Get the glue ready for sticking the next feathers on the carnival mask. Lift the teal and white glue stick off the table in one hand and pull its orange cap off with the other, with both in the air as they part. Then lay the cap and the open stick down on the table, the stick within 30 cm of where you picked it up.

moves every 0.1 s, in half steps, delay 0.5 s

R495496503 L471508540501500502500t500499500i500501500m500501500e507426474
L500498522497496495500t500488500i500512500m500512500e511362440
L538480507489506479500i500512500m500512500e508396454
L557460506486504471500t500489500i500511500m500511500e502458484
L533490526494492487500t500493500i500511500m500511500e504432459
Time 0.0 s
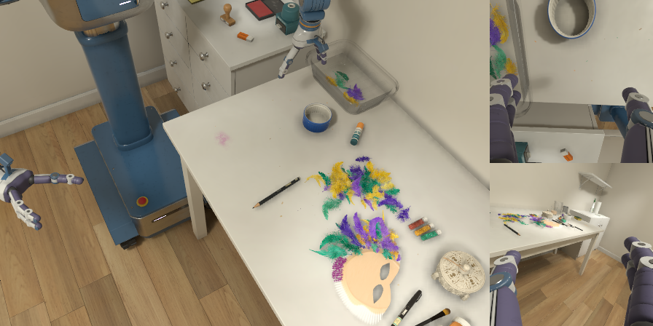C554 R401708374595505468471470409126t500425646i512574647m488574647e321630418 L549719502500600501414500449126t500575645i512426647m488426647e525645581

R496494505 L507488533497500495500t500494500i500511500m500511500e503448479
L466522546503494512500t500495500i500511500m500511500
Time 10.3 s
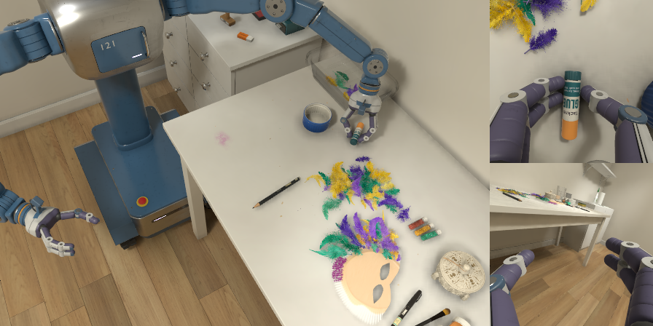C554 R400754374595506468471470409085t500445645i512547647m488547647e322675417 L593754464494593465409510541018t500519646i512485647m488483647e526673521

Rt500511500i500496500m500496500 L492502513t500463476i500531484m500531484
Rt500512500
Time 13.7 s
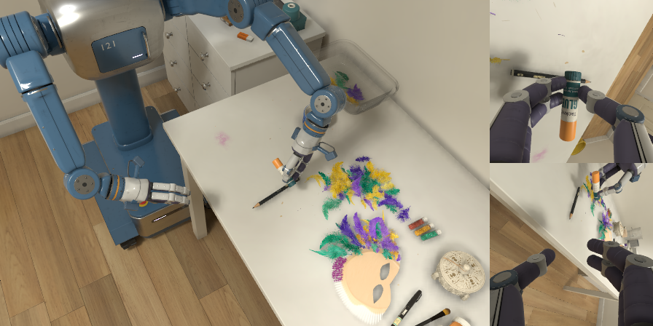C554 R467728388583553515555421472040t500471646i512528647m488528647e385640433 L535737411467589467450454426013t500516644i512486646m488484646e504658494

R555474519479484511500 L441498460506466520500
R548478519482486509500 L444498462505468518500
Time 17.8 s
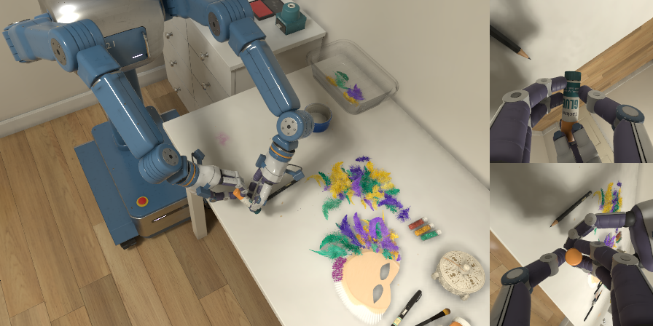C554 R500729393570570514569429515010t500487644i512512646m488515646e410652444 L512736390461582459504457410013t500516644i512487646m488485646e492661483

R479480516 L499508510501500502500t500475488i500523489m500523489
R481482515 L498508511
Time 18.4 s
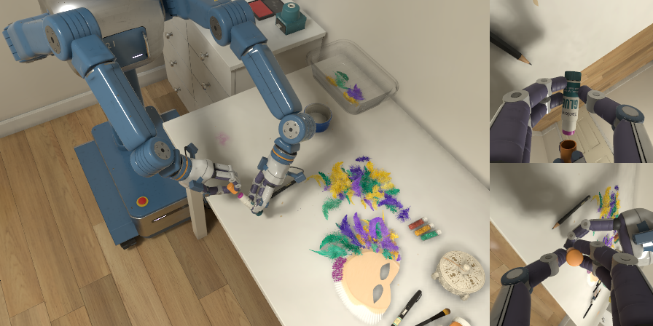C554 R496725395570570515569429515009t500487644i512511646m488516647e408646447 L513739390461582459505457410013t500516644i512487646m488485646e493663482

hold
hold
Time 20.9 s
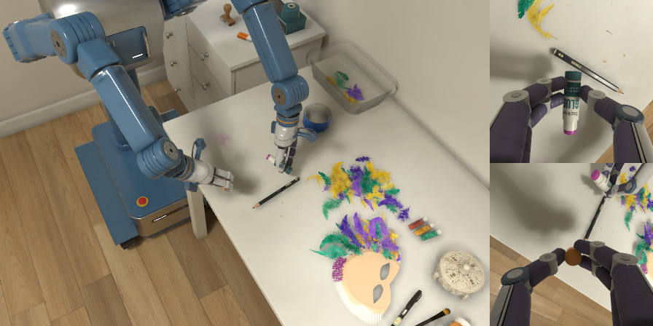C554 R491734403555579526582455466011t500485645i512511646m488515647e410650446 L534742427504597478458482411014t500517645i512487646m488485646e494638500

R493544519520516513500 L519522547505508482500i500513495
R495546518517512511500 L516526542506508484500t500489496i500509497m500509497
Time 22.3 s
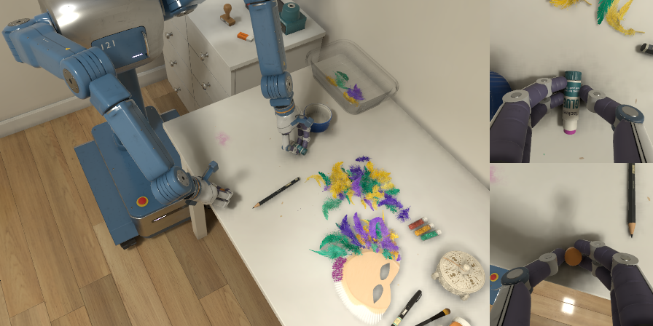C554 R490754408545579542575493434011t500486645i512512646m488515647e413668438 L547754451535592485440510421015t500517646i512487646m488485646e501637510

Rt500490500i500513500m500513500 Lt500512500m500490500
Rt500494500i500509500m500514501 Lt500512500i500493500m500494500
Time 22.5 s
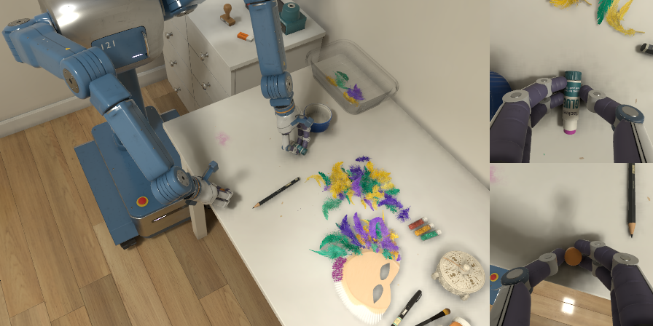C554 R490754408545579542575493434012t500485645i512512646m488516647e413668438 L547754451535592485440510421015t500518646i512486646m488485646e501637510

Ri500503500m500512501 Lt500509500i500498500m500499500
hold
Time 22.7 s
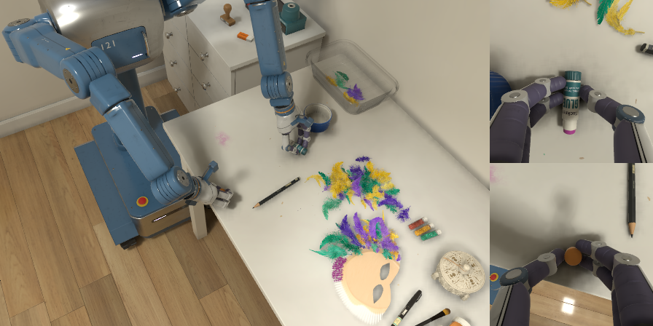C554 R490754408545579542575493434015t500483645i512514646m488517646e413668438 L547754451535592485440510421018t500519646i512485646m488483646e501637510

Lt500505501
Rm500505502 Lt500503501
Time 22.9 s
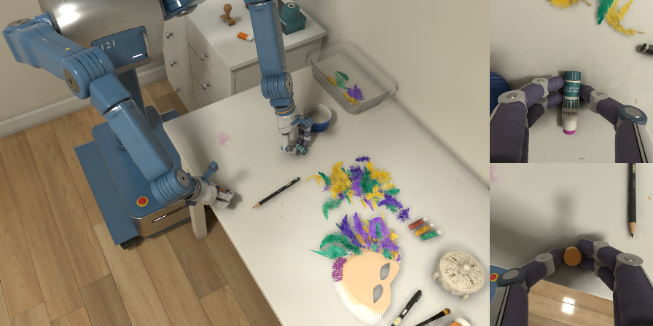C554 R490754408545579542575493434022t500479645i512518646m488518645e413668438 L547755451535592485440510421024t500521645i512481646m488479646e501637510

Rm500503502 Lt500502502
Rm500502502
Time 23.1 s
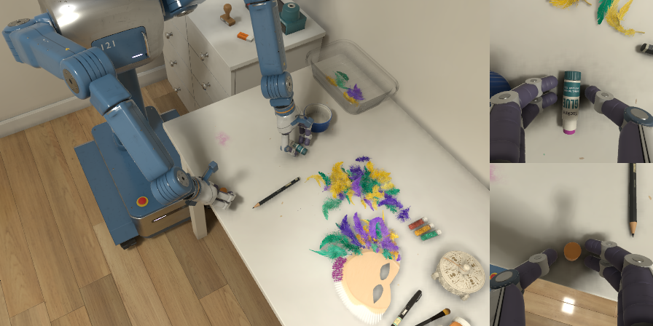C554 R490754408545579542575493434036t500473645i512526646m488525645e413668438 L547754451535592485440510421036t500527645i512474646m488473646e501637510

L500504507
Rm500500501 Lt500501501
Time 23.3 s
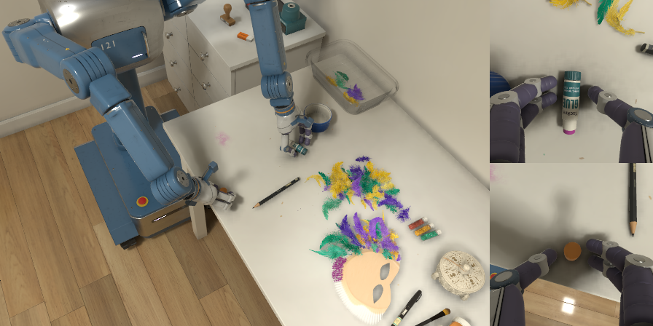C554 R490754408545579542575493434038t500473645i512526646m488530645e413668438 L547755451535592485440510421039t500530644i512474646m488474646e501637510

R498498508m500500501 L500502507
R495478508m500499501 L497482507t500500501
R492454503m500499501 L494458509t500499501
R483428496m500496500 L484430513t500497500
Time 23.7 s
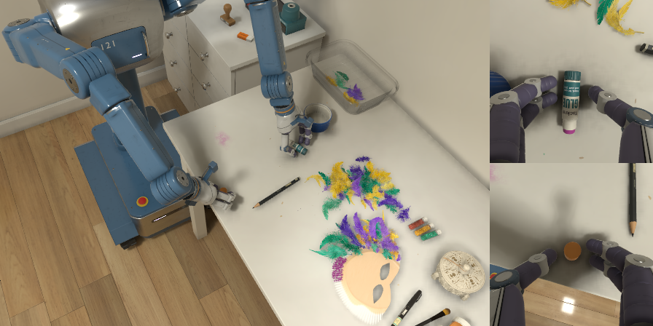C554 R490754408545579542575493434039t500473645i512526646m488531647e413667438 L547754451535592485439510421039t500530645i512474646m488474646e501637510

R476416492m500496499 L473418517499498498500t500497499
R474418489 L469420518
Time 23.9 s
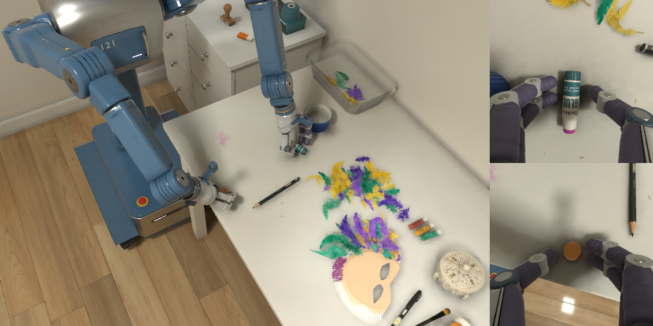C554 R490754408545579542575493434038t500473645i512526646m488530647e413667438 L547754451535592484439510421039t500530646i512474646m488474646e501637510

R475432487 L470436517
R483460492 L482464512
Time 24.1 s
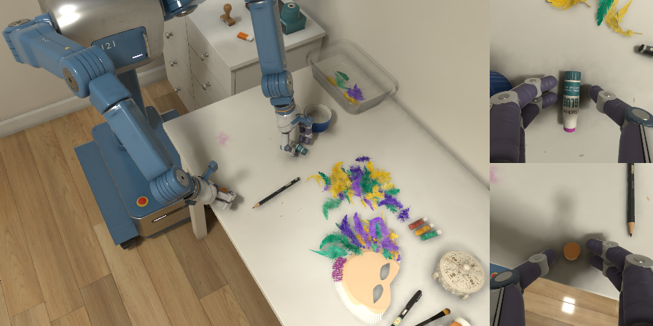C554 R490752408545579542575493434038t500473645i512526646m488530648e413666439 L547752451535592485439510421040t500531646i512474646m488474646e501636511

L494488509
R497498507 L500500507
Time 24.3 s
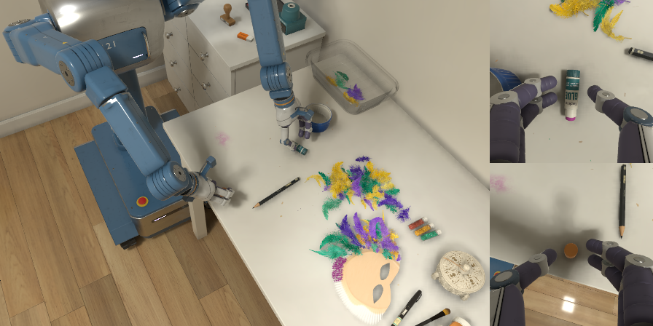C554 R488745407545579542575493434037t500473645i512526646m488528648e412662439 L545745452535592485440510421038t500529646i512474646m488474646e499632514

hold
hold
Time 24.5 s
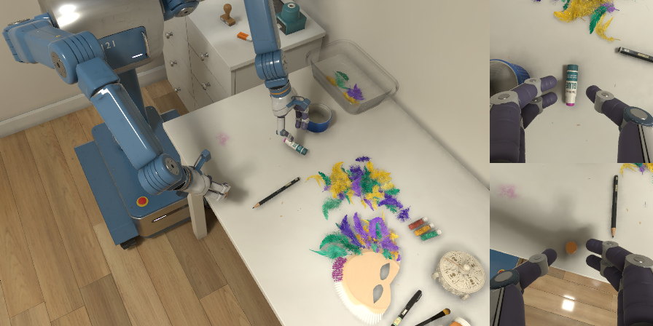C554 R486737405545579542575493434036t500473645i512526646m488526647e409658440 L542737453536592484440510421036t500527646i512474646m488474646e495627518

hold
hold
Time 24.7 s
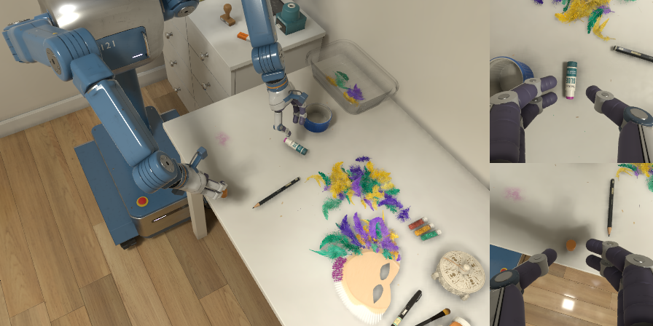C554 R484733403545579542575493434036t500473645i512526646m488526647e408655439 L540734454536592485440510421036t500527646i512474646m488474646e492624520

L499500506
hold
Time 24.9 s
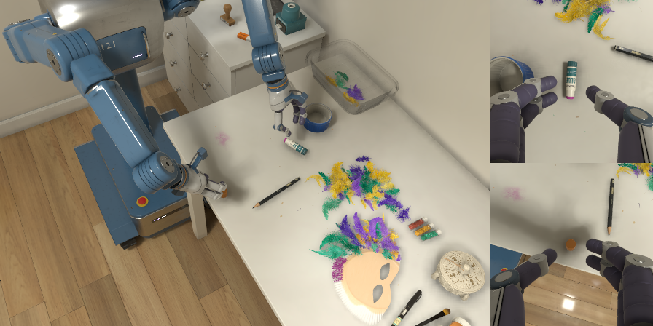C554 R484734403545579542575493434036t500473645i512526646m488526647e408655439 L541734454536592485440510421036t500527646i512474646m488474646e492624521

hold
hold
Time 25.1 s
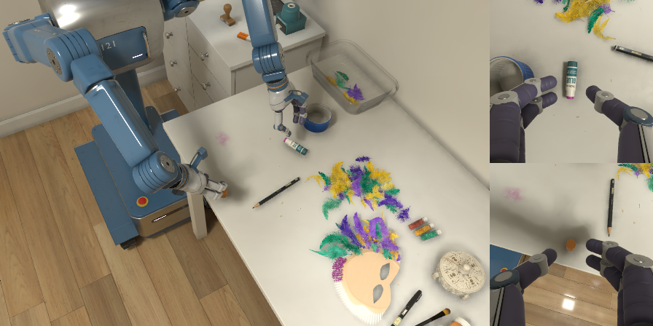C554 R484733403545579542575493434036t500473645i512526646m488526647e408655439 L541734454536592485440510421036t500527646i512474646m488474646e492624521

hold
hold
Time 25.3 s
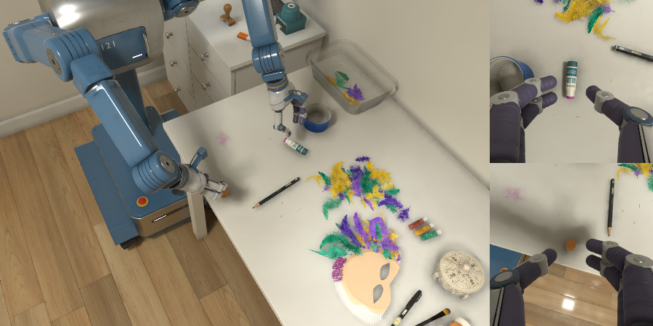C554 R484734403545579542575493434036t500473645i512526646m488526647e408655439 L541734454536592485440510421036t500527646i512474646m488474646e492624521

hold
hold
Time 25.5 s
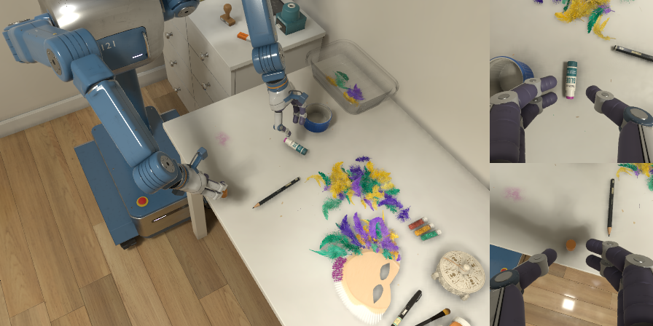C554 R484734403545579542575493434036t500473645i512526646m488526647e408655439 L540734454536592485440510421036t500527646i512474646m488474646e492624521

hold
hold
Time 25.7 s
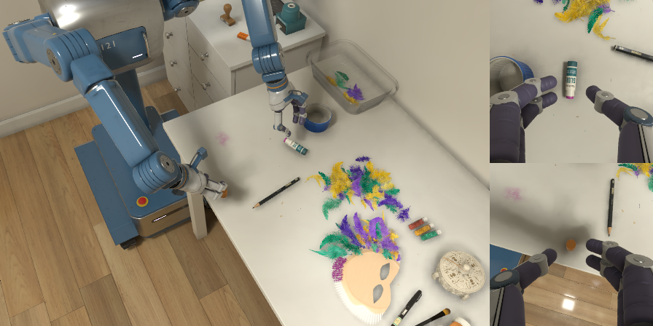C554 R484734403545579542575493434036t500473645i512526646m488526647e408655439 L540734454536592485440510421036t500527646i512474646m488474646e492624521

done
